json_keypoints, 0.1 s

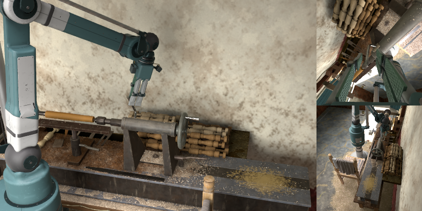R 536 343 331, -26 12 -96, 9 -98 -15, 50. Camera 247 -1465 1274, 19 86 -48, 97 -23 -1
{"arm": {"points": [566.1, 327.7, 445.9, 532.5, 377.1, 336.2, 538.6, 308.1, 325.6]}}

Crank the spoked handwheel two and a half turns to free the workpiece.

{"arm": {"points": [587.8, 308.7, 475.8, 558.9, 363.4, 367.1, 560.5, 294.4, 354.6]}}
